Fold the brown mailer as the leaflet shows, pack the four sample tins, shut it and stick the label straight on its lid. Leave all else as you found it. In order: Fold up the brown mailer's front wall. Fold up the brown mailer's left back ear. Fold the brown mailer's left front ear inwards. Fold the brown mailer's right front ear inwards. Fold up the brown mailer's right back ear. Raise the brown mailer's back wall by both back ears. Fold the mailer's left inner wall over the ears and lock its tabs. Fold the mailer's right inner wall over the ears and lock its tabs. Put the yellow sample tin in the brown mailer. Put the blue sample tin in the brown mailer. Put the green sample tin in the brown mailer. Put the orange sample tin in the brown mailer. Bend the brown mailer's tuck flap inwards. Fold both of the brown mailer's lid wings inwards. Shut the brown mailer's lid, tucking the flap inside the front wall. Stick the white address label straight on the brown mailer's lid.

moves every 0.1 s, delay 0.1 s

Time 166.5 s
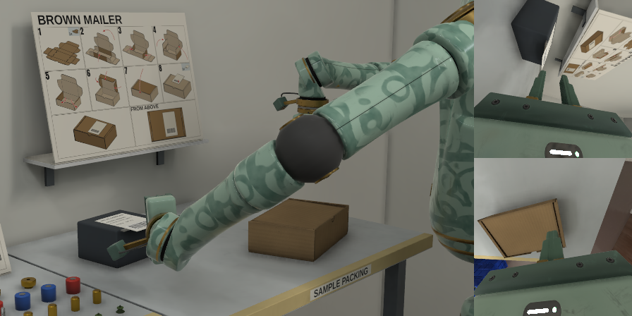C510 R541582664498600499544502590000e600533709 L462587594474508596492401506029e526540508

L501501500500500500500
L500500500
hold
L500501502500500500497
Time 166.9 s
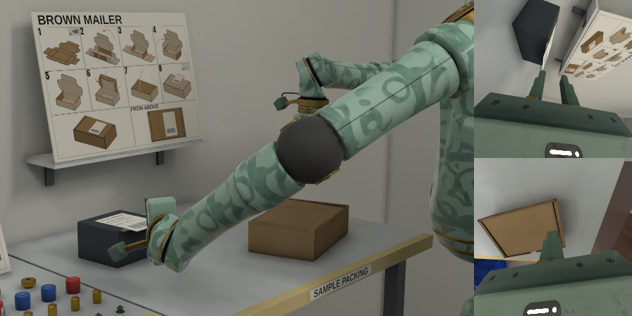C510 R541582664498600499544502590000e600533709 L462587594474508596492401506029e526540509

L497511514500500500497
L493521527500500500497
L492519532
R500500500 L493510529
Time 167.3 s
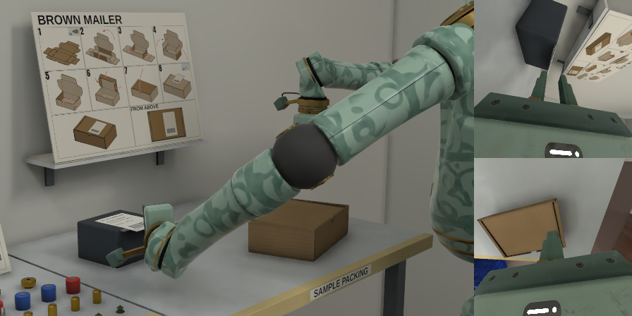C510 R541582664498600499544502590000e600533709 L460593601475508596492401506024e525544517

L496502517
hold
L499500500
L500500500500500500476
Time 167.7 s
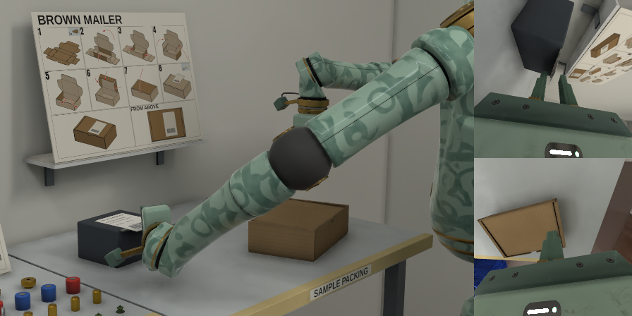C510 R541582664498600499544502590000e600533709 L459594607474508596492400506024e524547527

hold
hold
hold
L500500499
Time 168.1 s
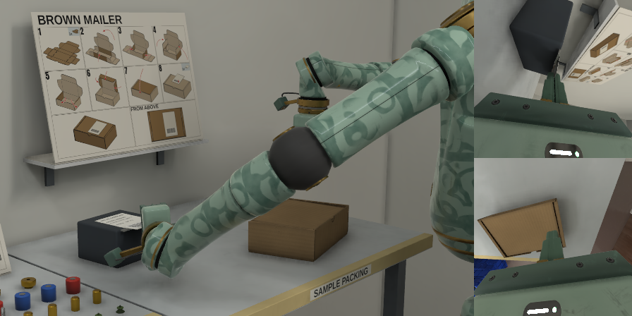C510 R541582664498600499544502590000e600533709 L459594607474507596492400506000e524547527

L500492499
L500483499
L500477499
L501476499
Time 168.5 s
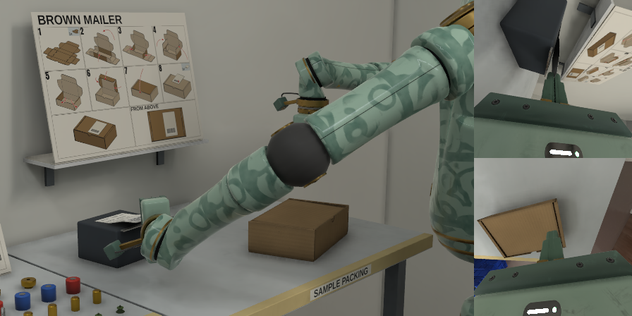C510 R541582664498600499544502590000e600533709 L459590607474508596492401506000e523545524

L501476500
L500478500
L500486500
hold
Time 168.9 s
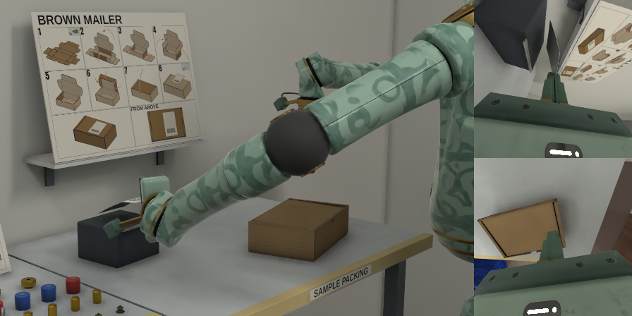C510 R541582664498600499544502590000e600533709 L459581607474508596492401506000e522539517

hold
hold
hold
L525500507500498500500
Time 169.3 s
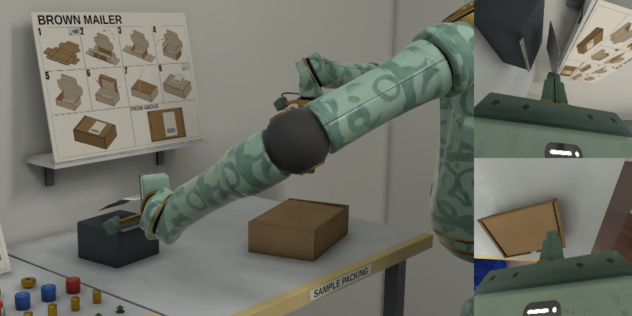C510 R541582664498600499544502590000e600533709 L459580607474508596492401506000e522539516

L548500513500497500500
L559498515500497500500
L559498516500497500500
L559500517500497500500
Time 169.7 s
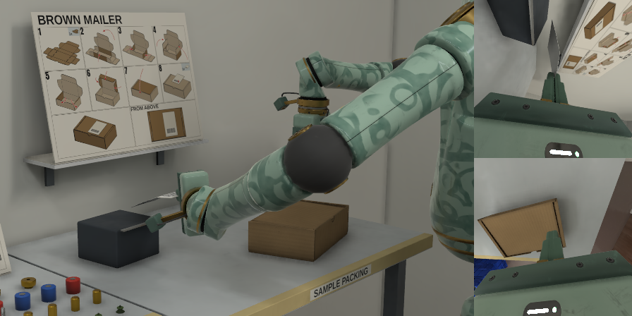C510 R541582664498600499544502590000e600533709 L478580613470508595492401506000e528543507

L560500517500497500500
L560499517501497500500
L559499516501496501500
L558500515500496501500
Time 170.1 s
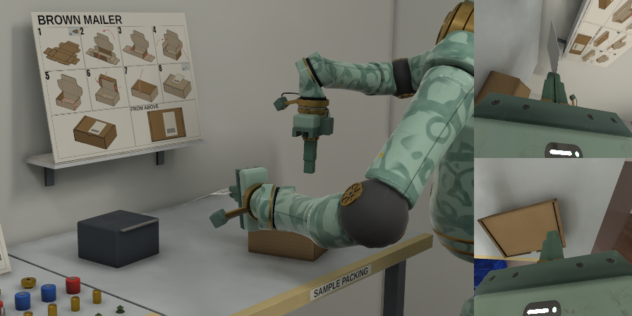C510 R541582664498600499544502590000e600533709 L503580620466508594491401505000e547561503

L557500515500496500500
L557499515501496500500
L557499516501496500500
L556502520500497500500
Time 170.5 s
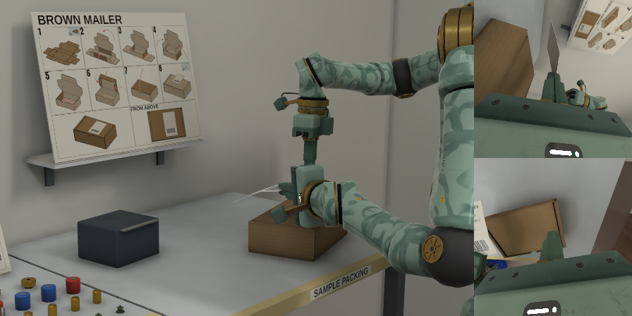C510 R541582664498600499544502590000e600533709 L527580626460508591492400505000e578577510

L553505524500497500500
L542511531
L529515535
L515511524
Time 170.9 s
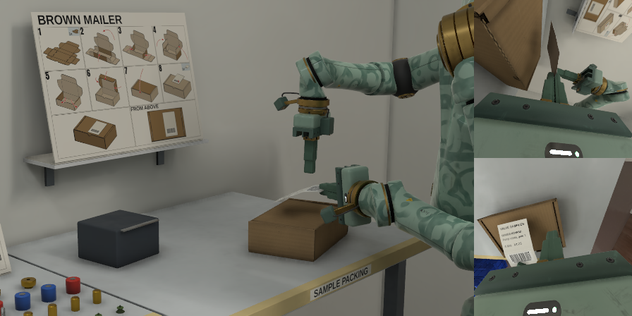C510 R542582664498600499544502590000e600533708 L547583638456508590492400505000e604580523

hold
hold
hold
L497504500
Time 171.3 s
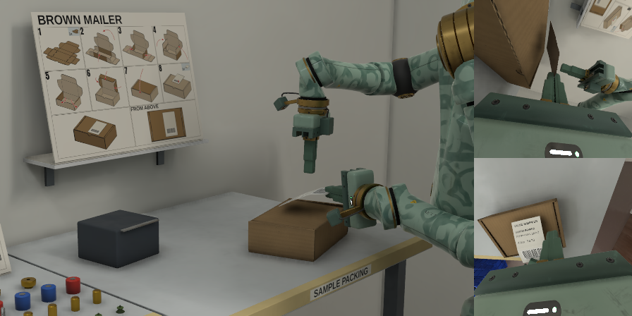C510 R541582664498600499544502590000e600533709 L549585642457508590491400504000e607581528

R498501498 L493508500
R486507488 L493510499
R473515477e475514475 L496511498
R469521473501500500500e472517468 L499512498
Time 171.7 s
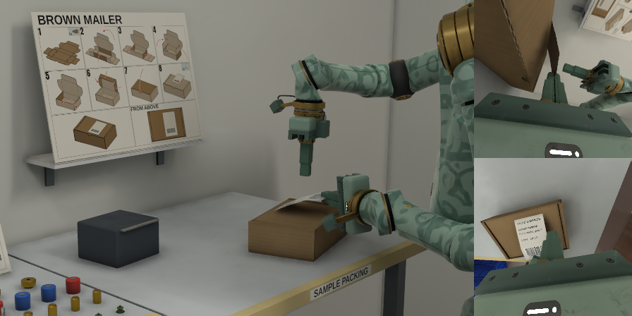C510 R537584661498600499544502590000e597534707 L547589642457508590491400504000e604581528

R472525475 L502512498
R483528485
R493528494
R499518499 L500500500
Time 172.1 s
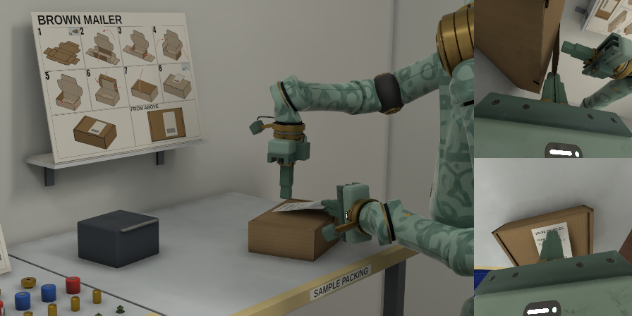C510 R528595653499600500544500590000e588540694 L547592641457508590491400504000e603581527

hold
L500500500
hold
hold
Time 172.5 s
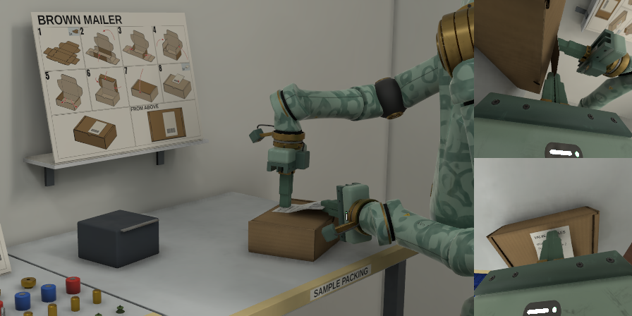C510 R528598652498600500544501590000e589543693 L547593642457508590491400505000e603581527

hold
R500501500
R500503500
R500505500
R500505500
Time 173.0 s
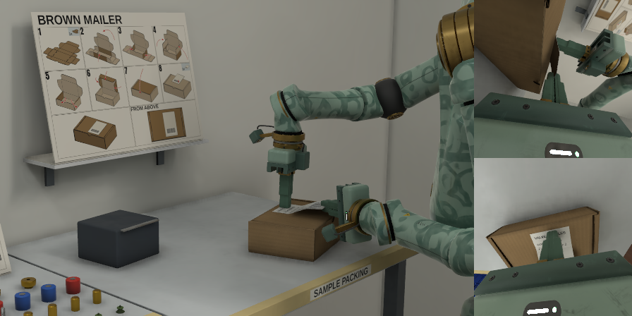C510 R528599652498600500544501590000e589543693 L547593642457508590491400505000e603581527

hold
R500505500
hold
hold
L501497500500500500512
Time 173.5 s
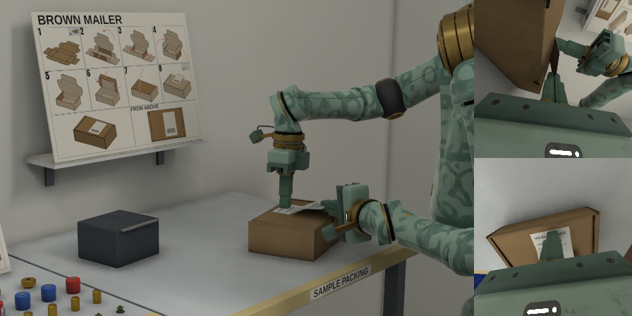C510 R528599652498600500544501590000e589543693 L547593642457508590491400505000e603581528

R500506500 L503495499
R500505500 L510496495
L519497490
L521499489
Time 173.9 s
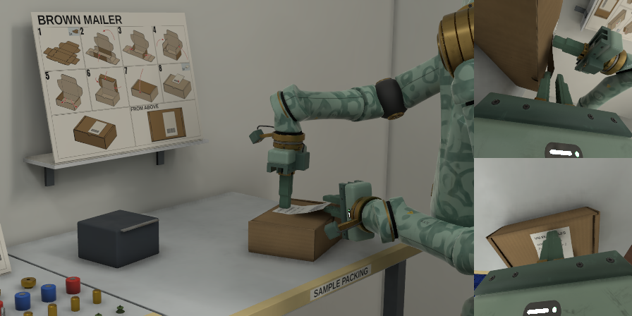C510 R528599653498600500544501590000e589543693 L549591641457508590491400505012e605581527

L518501492500500500504
L511505499
L506509505500500500522
L502509505
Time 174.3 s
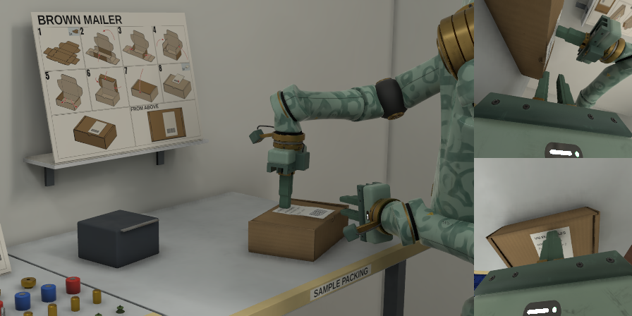C510 R528599653498600500544501590000e589543693 L556592638457508590491400505016e612579523

L499506503
L495503502
L492500504
L493500503
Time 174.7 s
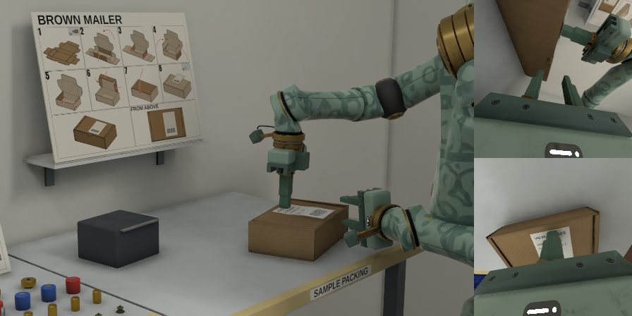C510 R528599653498600500544501590000e589543693 L556595639457508590491400505038e611579525

L495500502
hold
hold
hold
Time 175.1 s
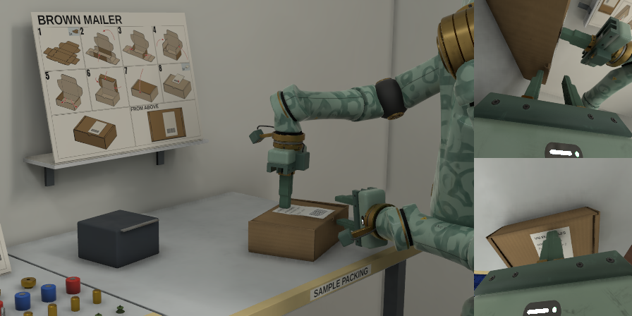C510 R528599653498600500544501590000e589543693 L554595640457508590491400505038e609580526

hold
hold
L499501501
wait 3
R504505498
R510504495
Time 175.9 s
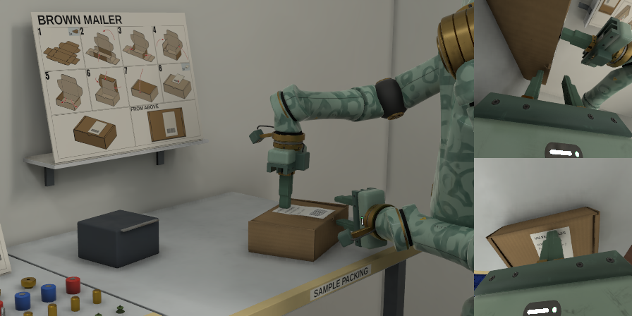C510 R528599653498600500544501590000e589543693 L554595640457508590491400505038e609580526

R515504493500500499500
R518504491
R517504492
R516504492
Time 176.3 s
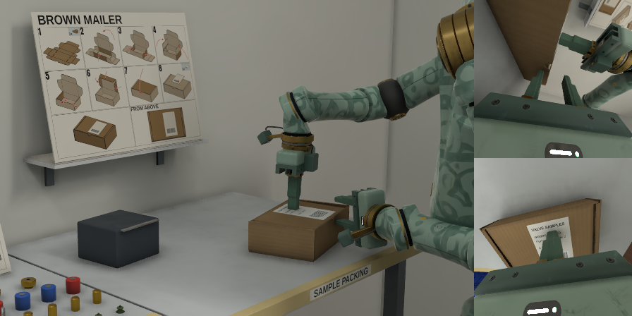C510 R533599650497600501544500590000e591544694 L554595640457508590491401505038e609580526

R517504492
R518504492
R518504492
R517504491
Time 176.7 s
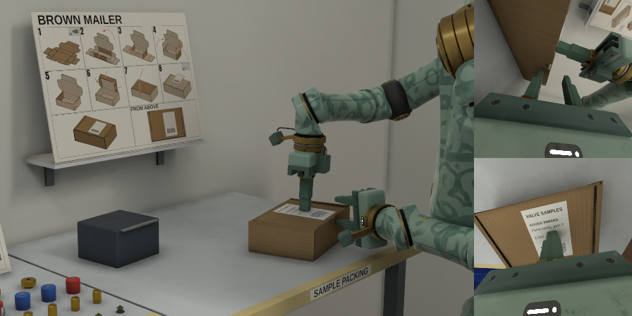C510 R539599647497600501544500590000e593544696 L554595640457508590491401505038e609580526

R517505491
R517504492
R518504492
R518504492
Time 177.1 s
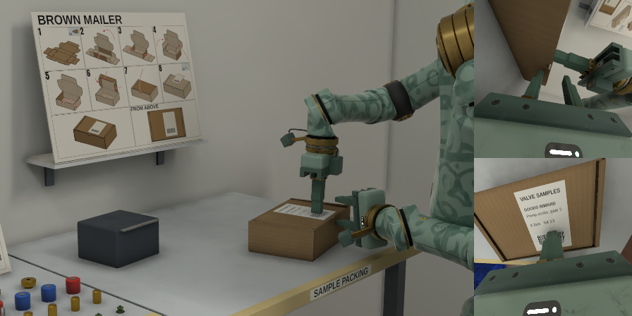C510 R545599644497600501544500590000e595545697 L554595640457508590491401505038e609580526

R514504493
R509504496
hold
hold
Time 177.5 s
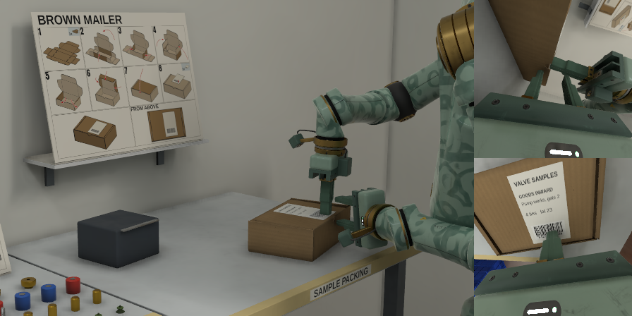C510 R549599642497600501544500590000e596545698 L554595640457508590491401505038e609580526

hold
R504482501 L496493481
R506462505500500499510 L492486460500500500507
R509458519500500500500 L487483451
R516468532500500499521 L480482452501500500513
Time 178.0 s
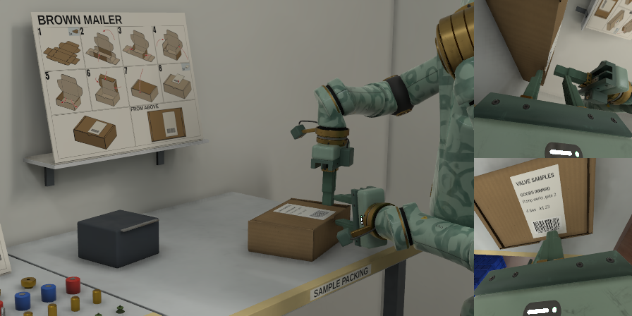C510 R550592644498600501544500590008e595540701 L553592632457509590491401505045e608578518

R521476543e533482530 L477481454
R523482546500500499520e540486529 L478482458500500500512
R523484546e543486527 L486488473
R521485542500500500520 L495496490
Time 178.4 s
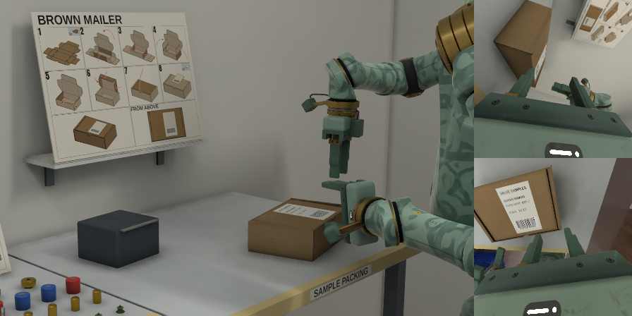C510 R558581660498600500544501590050e607532713 L544585612457509590491401505070e600572499

R514490528
hold
L500500499
hold
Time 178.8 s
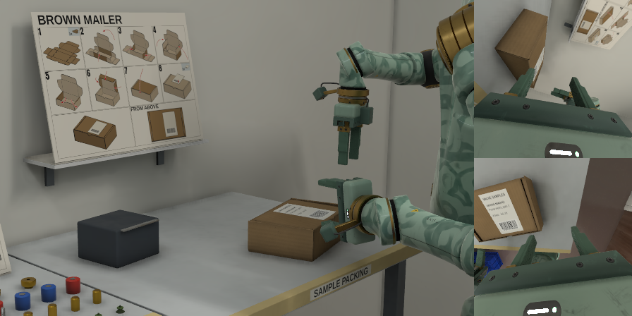C510 R564577671497600500543501590070e618528719 L543584610457508590491401505070e599571496

hold
hold
hold
hold
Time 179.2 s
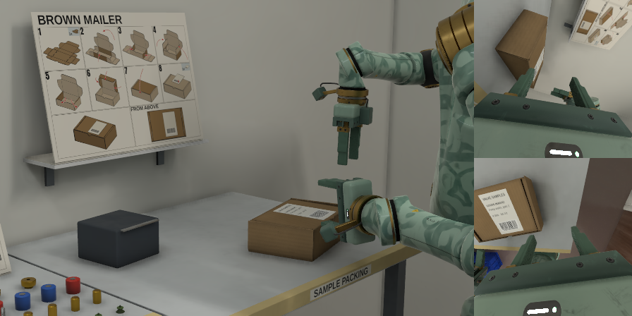C510 R563577671498600500544501590070e618528719 L543584610457508590491401505070e599571496

L500500499
hold
hold
hold
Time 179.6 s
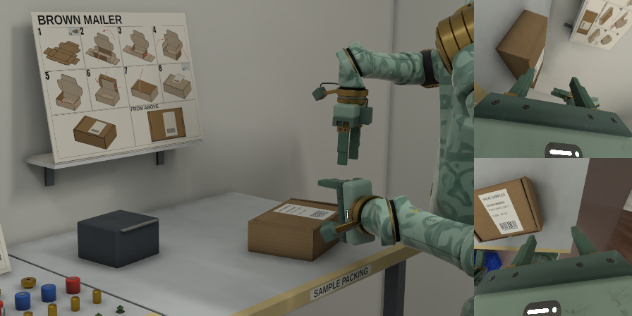C510 R563577671498600500544501590070e618528719 L543584610457508590491401505070e599571496

hold
L501500500
hold
hold
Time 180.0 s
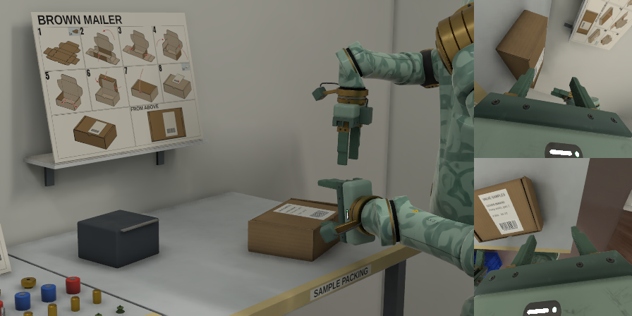C510 R563577671498600500544501590070e618528719 L543584610457508590491401505070e599571496

done
